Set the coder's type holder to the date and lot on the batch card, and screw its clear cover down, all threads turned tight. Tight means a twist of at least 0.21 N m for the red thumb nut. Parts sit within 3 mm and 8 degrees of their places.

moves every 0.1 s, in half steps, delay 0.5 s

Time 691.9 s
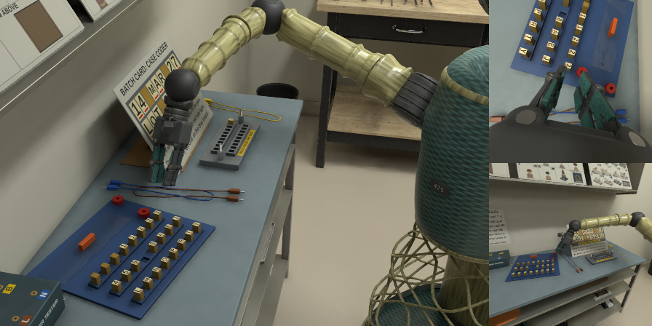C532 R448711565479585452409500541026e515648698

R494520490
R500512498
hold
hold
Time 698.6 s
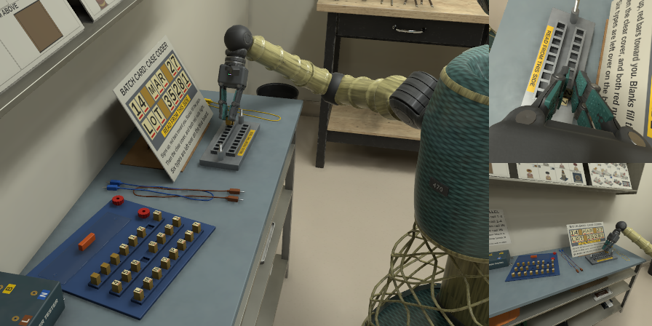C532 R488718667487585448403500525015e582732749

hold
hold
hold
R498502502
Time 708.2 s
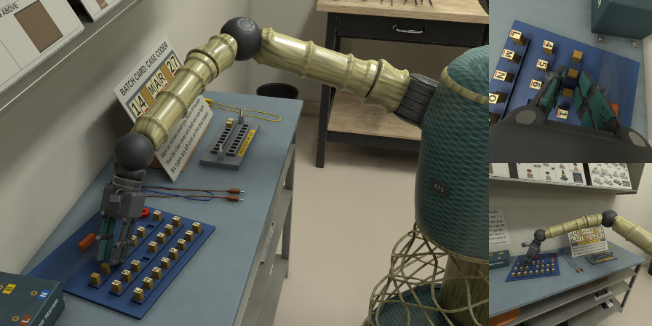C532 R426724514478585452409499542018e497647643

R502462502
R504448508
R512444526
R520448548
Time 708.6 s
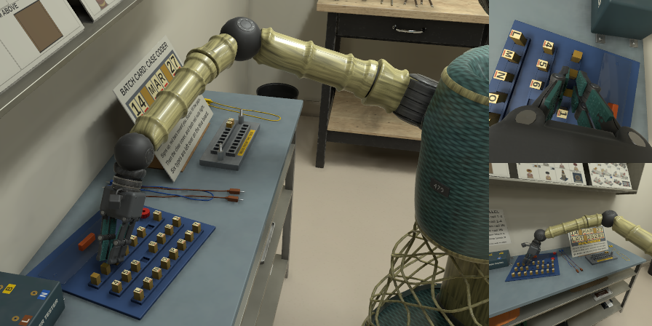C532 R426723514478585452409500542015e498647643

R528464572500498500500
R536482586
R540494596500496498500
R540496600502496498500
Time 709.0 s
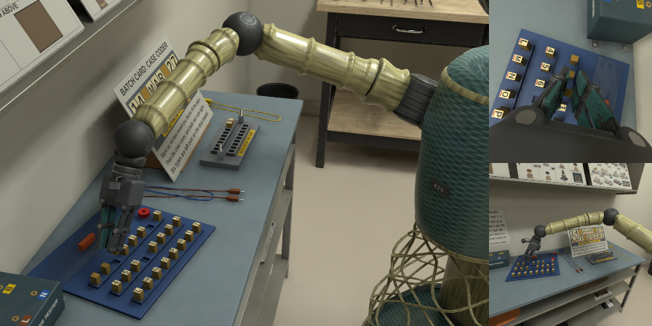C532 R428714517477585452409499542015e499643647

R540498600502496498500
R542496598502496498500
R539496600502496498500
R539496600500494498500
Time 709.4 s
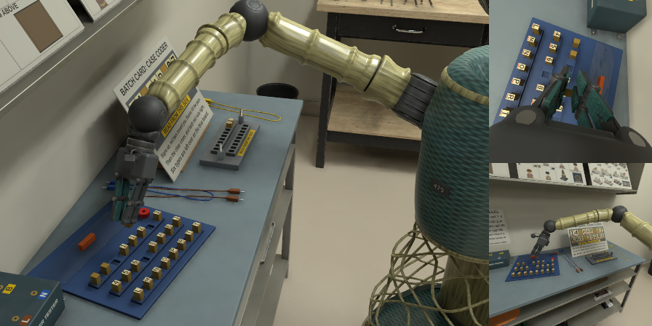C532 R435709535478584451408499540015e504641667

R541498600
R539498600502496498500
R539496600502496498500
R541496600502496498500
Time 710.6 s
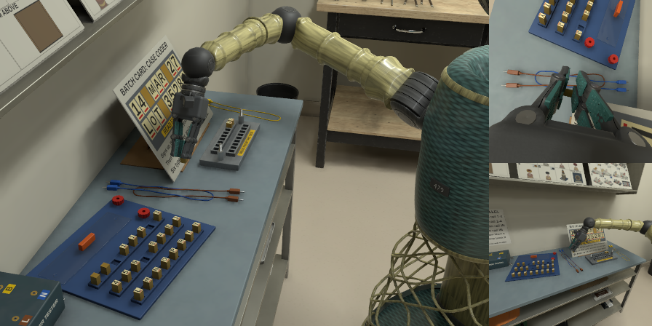C532 R462707601482584449405499532015e536671731

R541498598
R539496600502496498500
R539500600502496498500
R540508596502496498500
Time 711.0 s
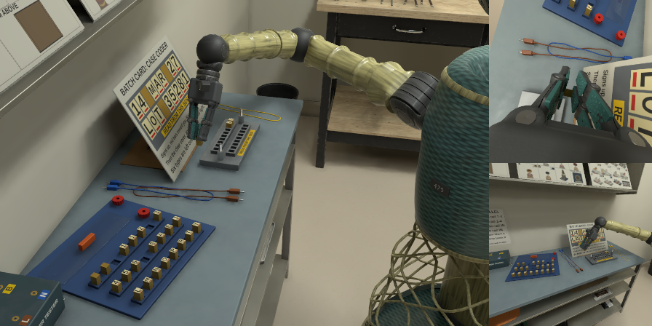C532 R471706623484584449404499529015e550694742

R536518586
R532528574
R522538550
R512544526
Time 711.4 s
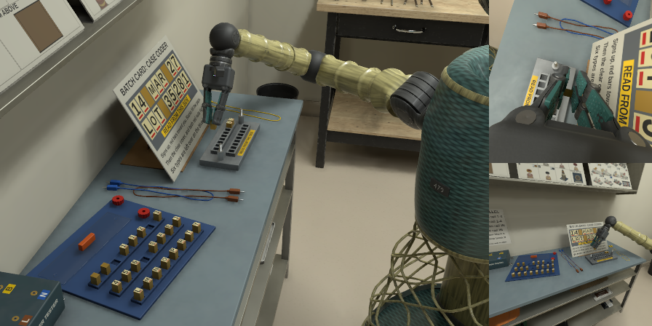C532 R480706645486584448403500526015e564715747

R504536510
R502522502
R502510498
hold
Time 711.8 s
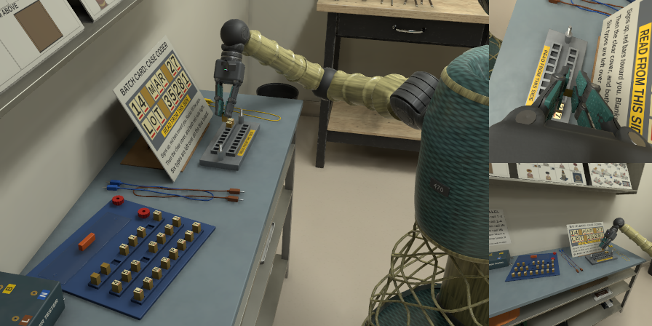C532 R486712661486584448403500525015e575729748

hold
hold
hold
hold
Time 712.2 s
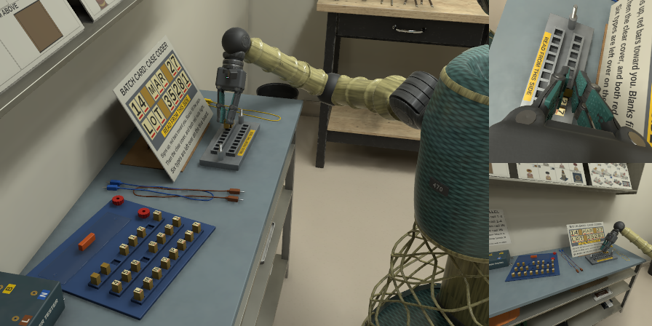C532 R486718663487585449403500525015e579732748

hold
hold
hold
hold
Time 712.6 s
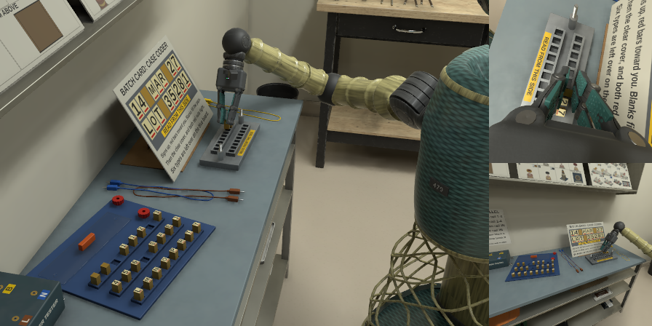C532 R487718662487585449403500525015e579732748

R500498498
R500498498
hold
hold
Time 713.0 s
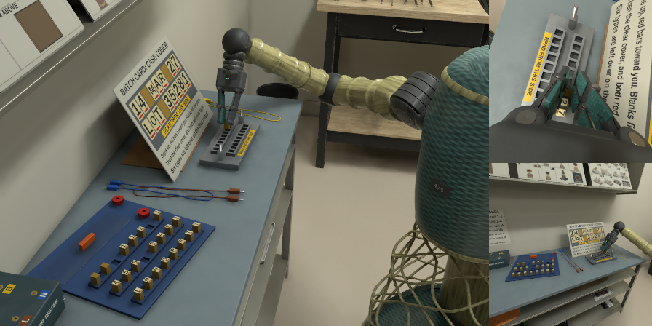C532 R486718663487585449403500525015e579732748

hold
R504498496500500502500
R506500494
R504504494
R500508498
R500510500
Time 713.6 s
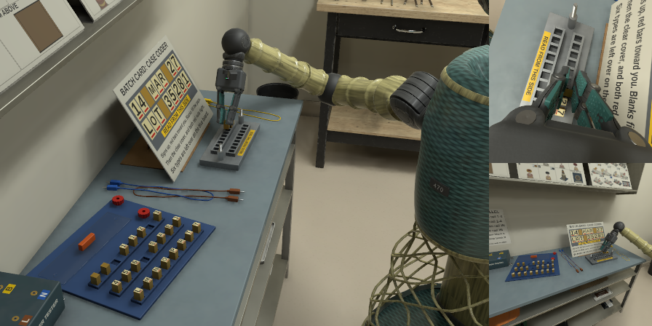C532 R486718662487585449403500525015e579732748

R502510500
R500510498
R500510498
hold
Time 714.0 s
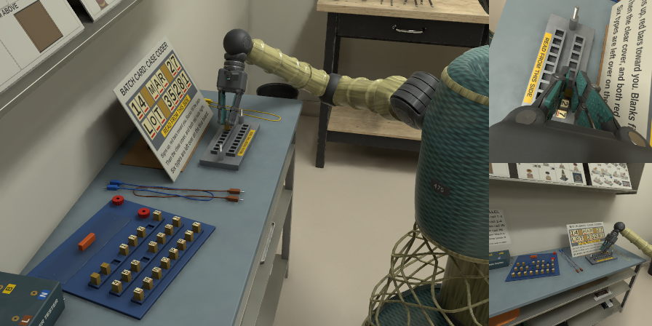C532 R487719662486585449403499525015e579733748

hold
R502502500498500500510
R502502500498500500508
hold
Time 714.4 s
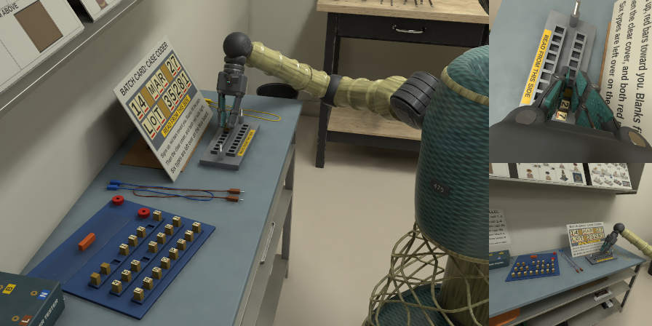C532 R487721662486585449403500525015e580734748

R500502498502500500497
hold
hold
hold
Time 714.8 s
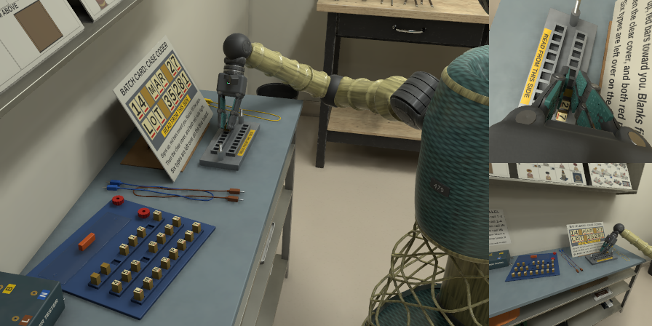C532 R487721662486584448403500525022e581734748

R500494500
R500484498
R500464494500500500503
R498448488500500500505
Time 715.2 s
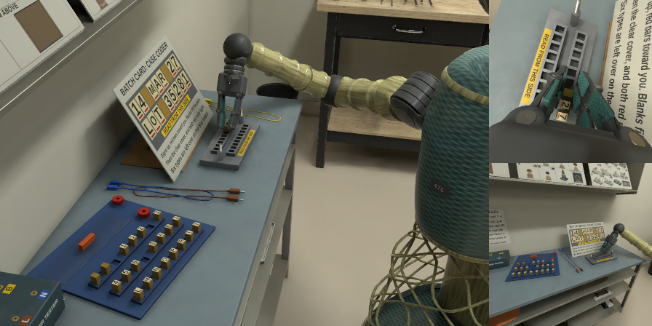C532 R487721662486585449403500525021e581734748

R496450470
R492462448
R488478424
R486492408500502502500
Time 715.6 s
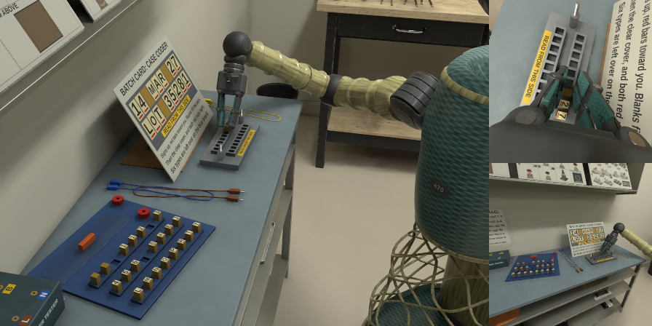C532 R487718661487585448403500525022e579732748

R485500400500504502500
R483500396498504500500
R483502398498504500500
R483502398498506502500
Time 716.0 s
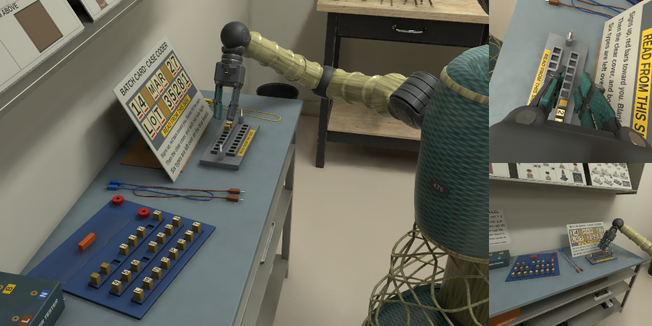C532 R485709651487585449403500525026e570722748

R482502400498506502500
R482502400498504500500
R483502398500504500500
R483500396500506502500
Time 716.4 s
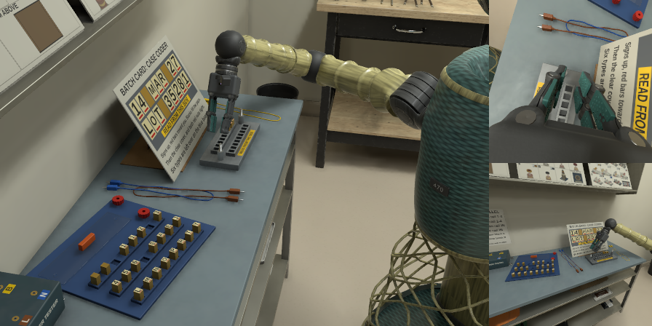C532 R481710629485585449404500528026e557705746

R483500396498506502500
R482500398498506502500
R483500398
R483502396498504500500
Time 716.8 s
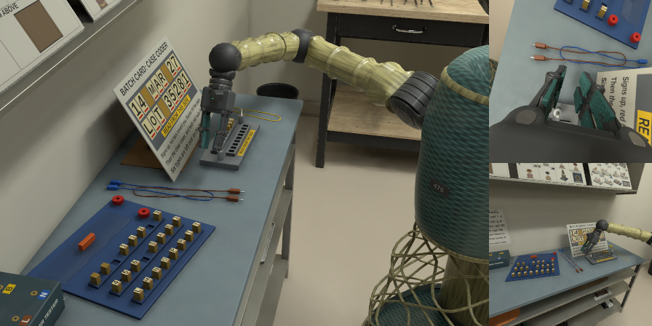C532 R477710607484585450405500531026e544683738

R483500396498506500500
R483500398
R483500398498504502500
R483502398498506502500
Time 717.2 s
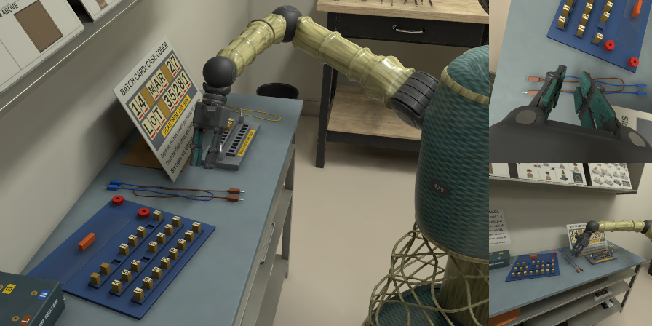C532 R473710584481585451406499535026e530661722

R483502398500506502500
R483502398
R485508400498504500500e464478404
R484514412
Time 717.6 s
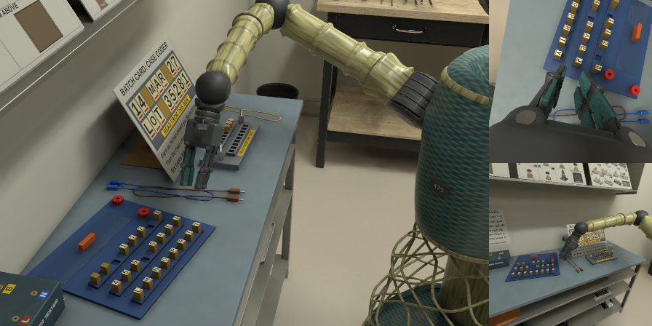C532 R468710561480585452408500538026e519645701

R486520430
R490528448
R496528470
R498520490
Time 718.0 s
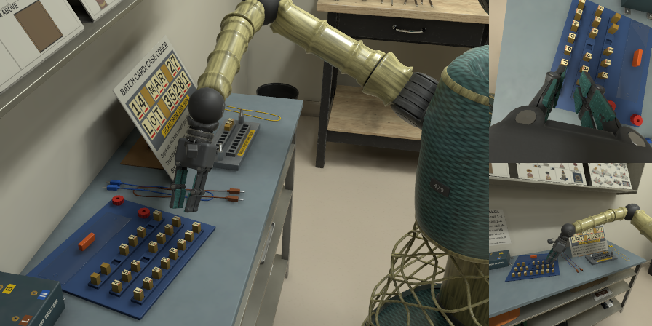C532 R465712539478585453409500541026e510636678

R500510500
hold
hold
hold
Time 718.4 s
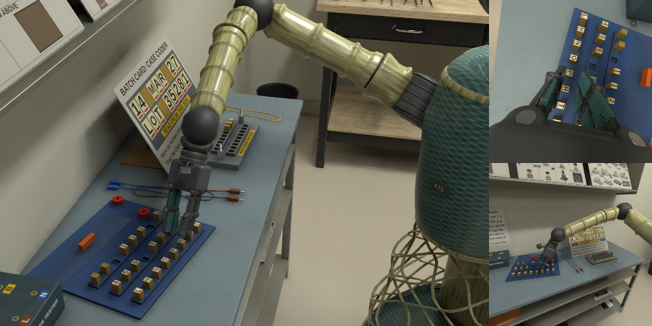C532 R462717527478585453409500542026e506636666

hold
hold
hold
hold
R502498498
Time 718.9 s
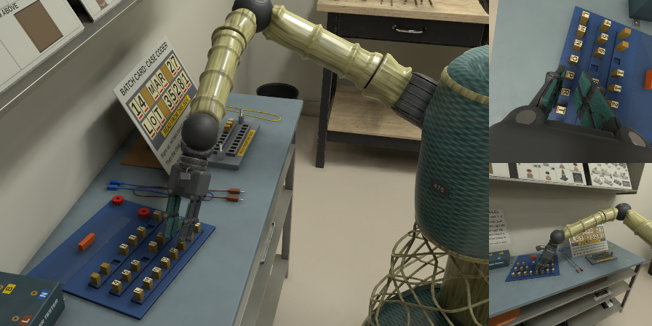C532 R462718527478585452409500542026e506636665

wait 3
R500508500
R502518500
R502522498498500500500
R502520498
R502514500
R500508500
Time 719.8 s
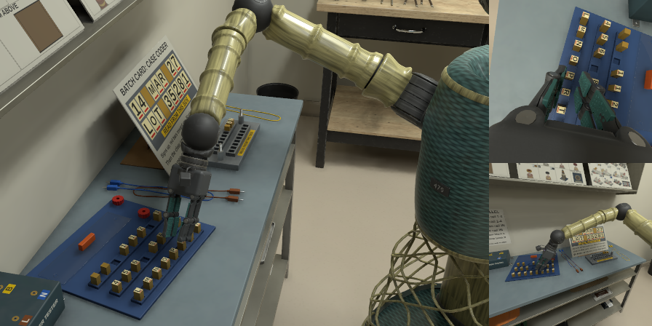C532 R462718527478585452409500542026e505636665

R500504500
hold
R500500500500500500483
hold
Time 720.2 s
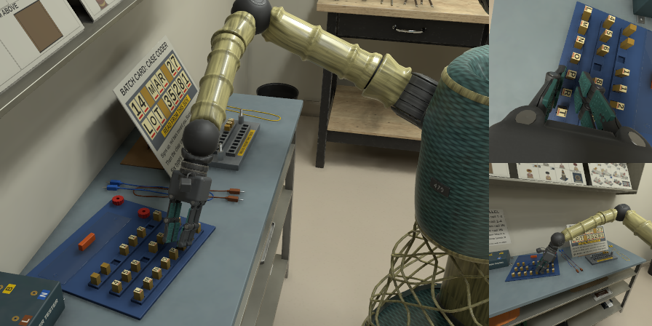C532 R463723527478584451409500542026e505638665

hold
R502500498
R502498498
R502492500500500500493
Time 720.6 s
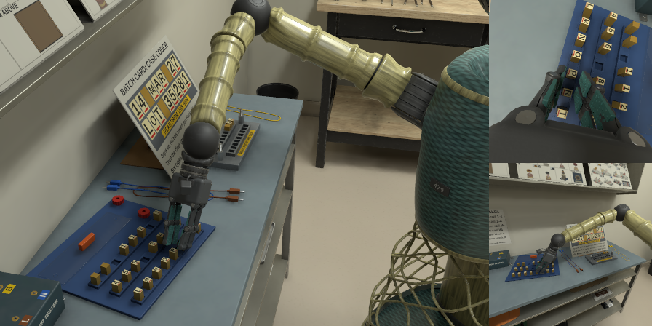C532 R463724527478584451409500542026e505638665

R500482500
R502464502
R502450508
R506444526
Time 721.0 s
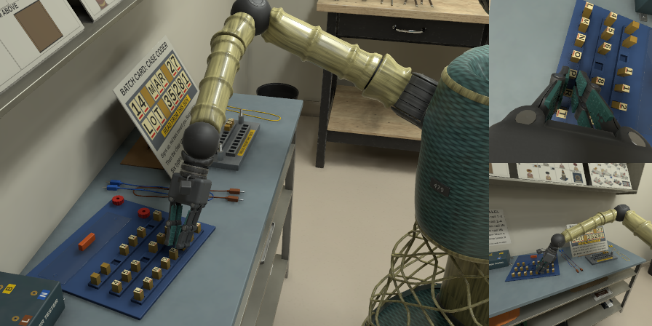C532 R463724527478584451409500542015e505638665

R510448546
R512464572502498500500
R516482590502496500500
R518492600500496500500
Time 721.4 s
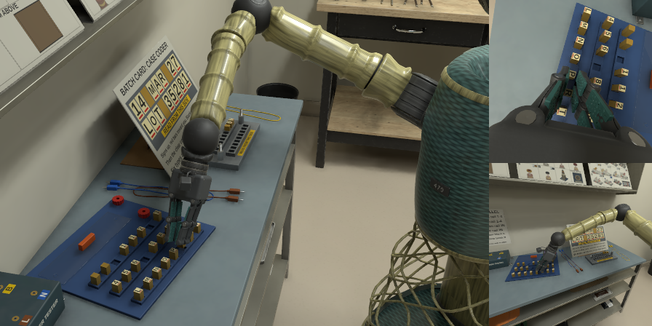C532 R463718527478584451409500542015e506636667

R518494602500494500500
R517496604502494498500
R517496602502496498500
R517496602502496500500
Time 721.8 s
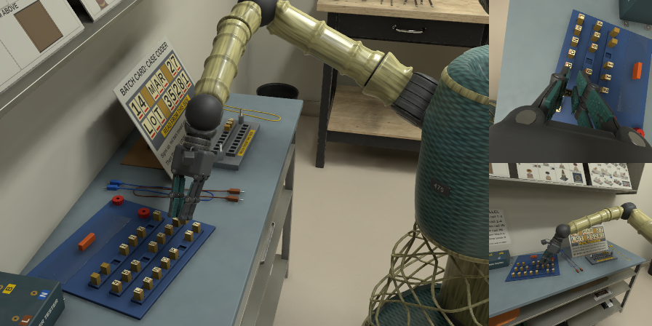C532 R465709540477584451409499541015e512637683

R519496604502494500500
R519496604502494498500
R517496604502496498500
R517496604502496500500
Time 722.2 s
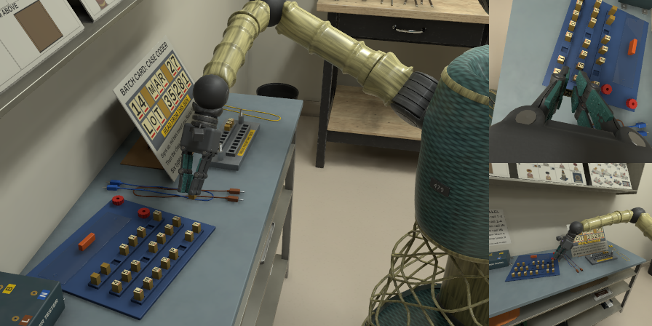C532 R469708562479584450407500538015e521647706

R519496604502494500500
R519496604
R517498602502496498500
R517498602502494498500
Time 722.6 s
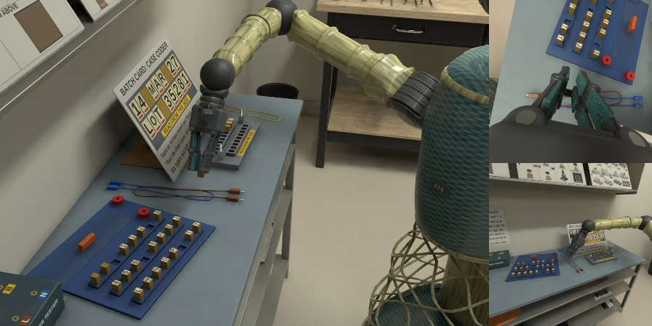C532 R473707585481584449406500534015e533664726

R517496604502494500500
R517496604502496500500
R519498602502496498500
R517500602502496498500e554576514
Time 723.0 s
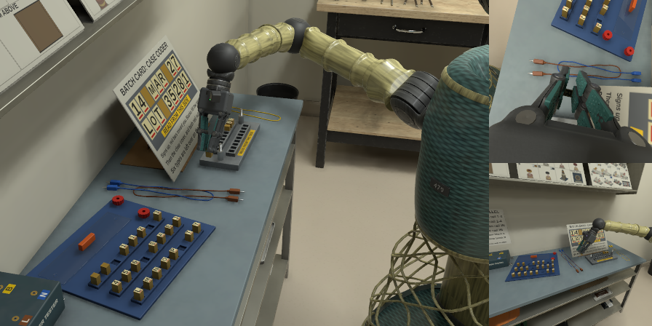C532 R477706608483584449405499531015e547688740

R517506600502496500500e556570512
R516518590
R514528574502498498500
R508538548
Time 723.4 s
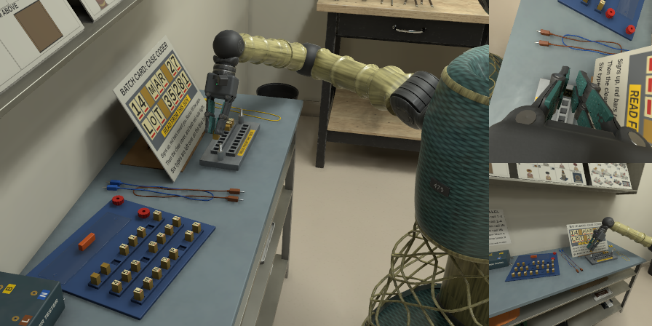C532 R481706631484584448404499528015e559711746

R504544526
R502536508
R502522500
R502508498
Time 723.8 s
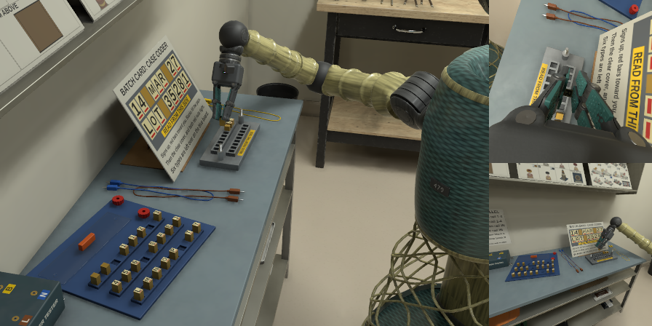C532 R484708652485584447403499525015e571725747

hold
hold
hold
hold
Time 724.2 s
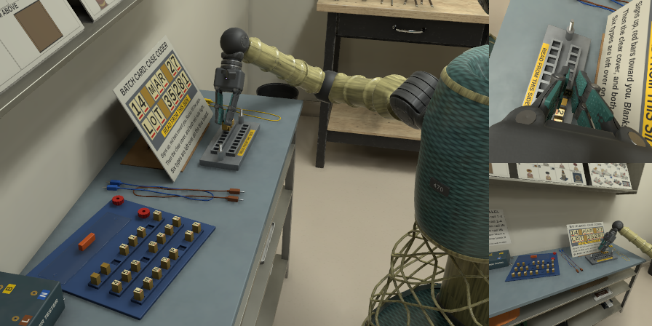C532 R485717657487584448403500525015e576730748

hold
hold
hold
hold
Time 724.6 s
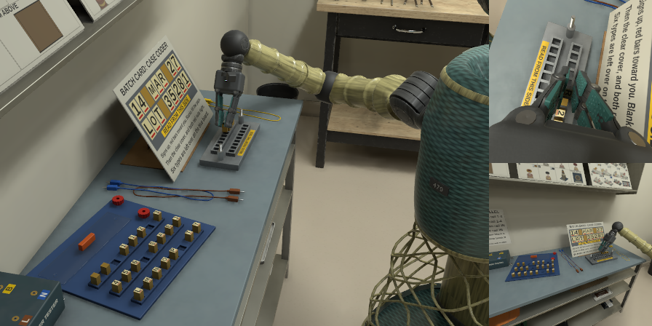C532 R485717657487584448403500525015e576730748

R502500498
R504502496
R504506496
R502508498
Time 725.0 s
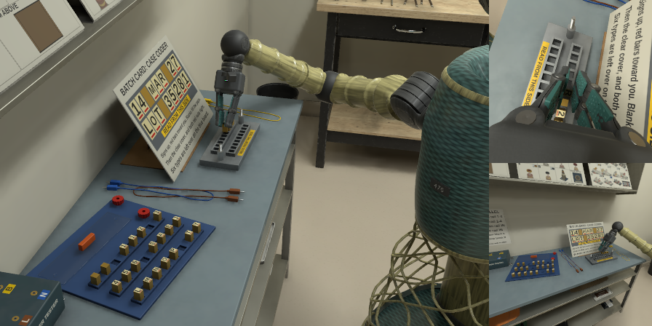C532 R485717657487584448403500525015e576730748

R500508500
R500510500
R500510500
R500510500
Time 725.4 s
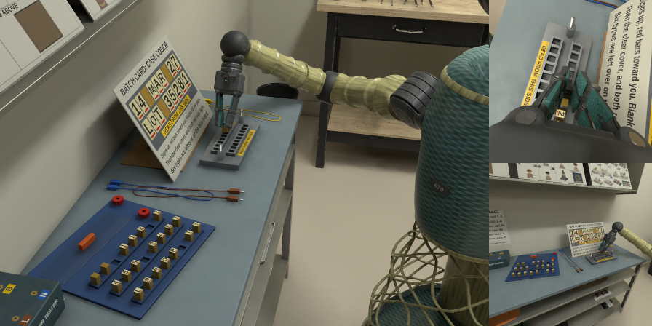C532 R485718657487584448403500525015e576731748

R500508500
hold
R500504498
hold
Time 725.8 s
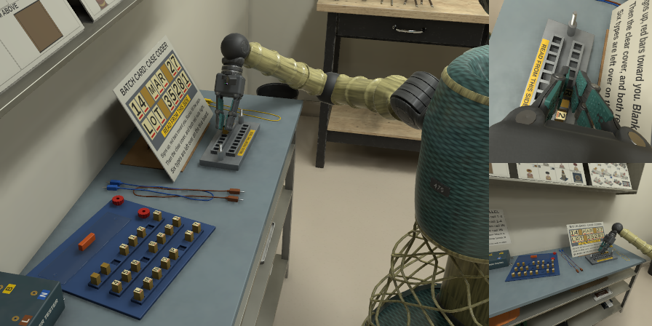C532 R485720657487584448403500525015e577732748

hold
R500500500
hold
hold
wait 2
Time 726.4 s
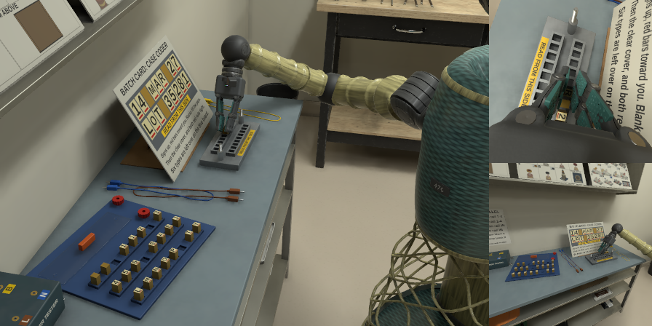C532 R486721657486584448403500525015e578732748

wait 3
R500500500500500500510
R500500500500500500508
hold
R502498498
hold
R500492498
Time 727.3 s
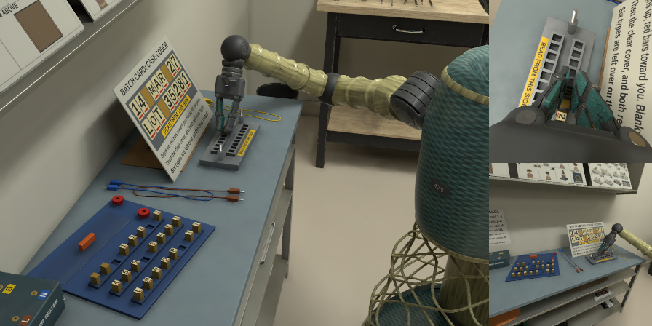C532 R486721657487584448403500525015e578732748

R500484498
R500466494
R498448486500500500503
R492450466
